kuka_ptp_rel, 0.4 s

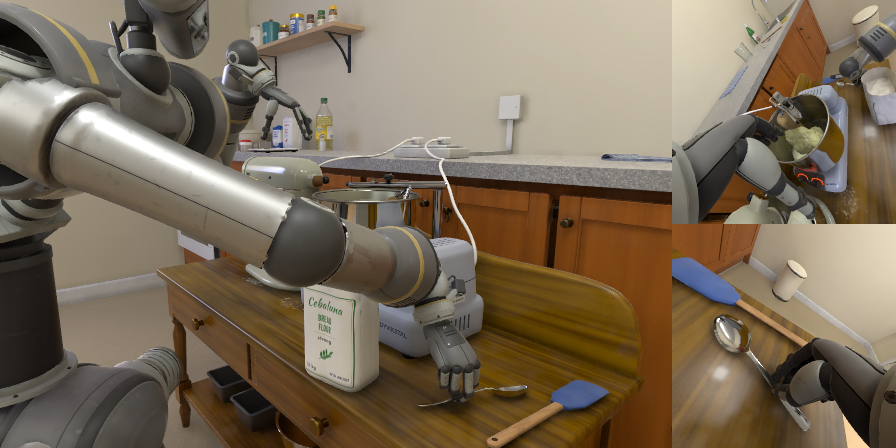R joints 113 -1 -97 61 -137 90 -49, 769 39 18, 1 12 -99, 52 -85 -9, 0, tips 13 33 104, 21 46 106, 4 43 103, -8 34 53, -17 33 48. L joints 18 61 96 142 104 -115 25, 418 397 418, 0 0 -100, -100 0 0, 81, tips 13 10 103, 18 -89 104, 3 -90 105, -11 -90 102, -24 -88 86. Torso joints 42. Camera 661 -622 408, -12 98 -18, 99 12 -1

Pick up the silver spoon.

R: PTP_REL {A1 0.26, A2 0.21, A3 0.12, A4 0.61, A5 0.12, A6 0.41, A7 0.10}
R: GRIP(0.3)
R: SET_thumb({thumb_x -0.9, thumb_y -4.9, thumb_z 1.8})
R: SET_index({index_x 0.2, index_y 2.5, index_z 0.2})
R: SET_middle({middle_x 0.9, middle_y 3.2, middle_z 1.4})
R: SET_ring({ring_x -0.9, ring_y 0.0, ring_z -1.5})
R: SET_little({little_x -0.1, little_y 0.0, little_z -2.3})
L: PTP_REL {A1 0.03, A2 0.01, A3 0.07, A4 -0.01, A5 0.06, A6 -0.04, A7 0.01}
